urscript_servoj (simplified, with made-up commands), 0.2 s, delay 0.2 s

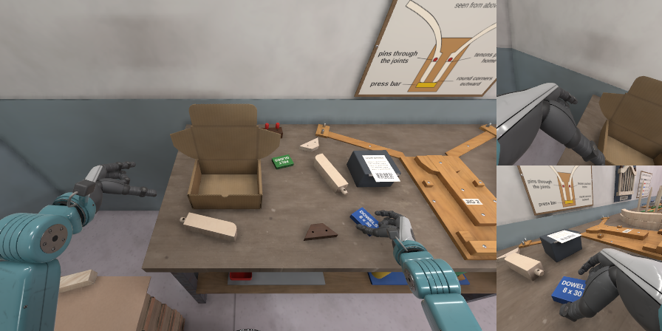R joints -16 18 8 111 1 -35 85, 442 -358 807, 63 39 -67, 53 -85 0, 45, tips 15 6 124, 16 88 125, 6 44 74. L joints -5 14 11 137 21 -64 65, 461 260 981, 55 -61 -57, -74 -67 0, 72, tips 15 12 123, 16 -106 124, 6 -44 75. Torso joints 329. Base. Head 0 48. Camera 139 0 1383, 67 0 -74, 0 -100 0
right: servoj([-0.2777, 0.3186, 0.1383, 1.9348, 0.0110, -0.6067, 1.4777])
right: rq_move(134)
right: set_thumb([0.015, 0.006, 0.124])
right: set_index([0.016, 0.088, 0.125])
right: set_middle([0.006, 0.044, 0.074])
left: servoj([-0.0837, 0.2416, 0.1959, 2.3861, 0.3752, -1.1183, 1.1412])
left: rq_move(64)
left: set_thumb([0.015, 0.012, 0.123])
left: set_index([0.016, -0.106, 0.124])
left: set_middle([0.006, -0.044, 0.075])
set_torso([0.329])
set_base([0.000, 0.000, 0.0000])
set_head([0.0025, 0.8378])

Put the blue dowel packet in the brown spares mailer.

right: servoj([-0.2645, 0.3020, 0.1319, 1.8847, -0.0037, -0.5657, 1.4712])
left: rq_move(65)
left: set_middle([0.006, -0.043, 0.075])
